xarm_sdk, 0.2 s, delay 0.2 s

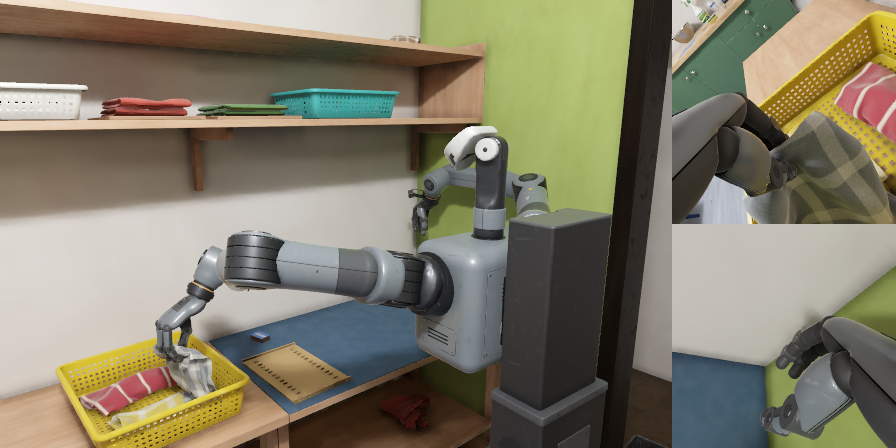R 701 -419 275, 0 0 -100, 91 -42 0, 45, tips 17 16 124, 26 78 124, 6 78 125, -15 78 121. L 467 556 155, -1 0 -100, 12 -99 -1, 0, tips 15 -40 123, 24 -57 125, 6 -56 126, -13 -51 121. Base. Camera -601 804 663, 82 -53 -20, -55 -84 -2
right.set_servo_cartesian([701.4, -418.6, 275.0, 179.9, 0.2, 65.0])
right.set_gripper_position(401)
right.move_thumb(16.8, 15.9, 123.9)
right.move_index(26.3, 77.6, 124.4)
right.move_middle(5.6, 77.8, 124.6)
right.move_ring(-15.3, 77.7, 121.0)
left.set_servo_cartesian([466.6, 555.8, 154.6, -179.7, 0.7, 7.1])
left.set_gripper_position(1)
left.move_thumb(15.4, -40.4, 122.7)
left.move_index(24.4, -57.5, 124.9)
left.move_middle(5.6, -56.4, 125.6)
left.move_ring(-12.9, -50.8, 121.3)
base.move(0.0, 0.0, 0.0)

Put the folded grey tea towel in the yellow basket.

right.set_servo_cartesian([701.4, -418.9, 274.8, 179.9, 0.2, 65.0])
right.move_thumb(16.9, 16.0, 123.9)
right.move_index(26.9, 78.5, 124.6)
right.move_middle(5.6, 78.0, 124.6)
right.move_ring(-15.0, 77.9, 120.5)
left.set_servo_cartesian([462.4, 576.8, 141.2, -179.6, 0.6, 7.2])
left.set_gripper_position(0)
left.move_thumb(19.0, -59.0, 114.9)
left.move_index(23.6, -46.0, 120.4)
left.move_middle(5.6, -47.8, 121.6)
left.move_ring(-12.8, -50.6, 120.8)
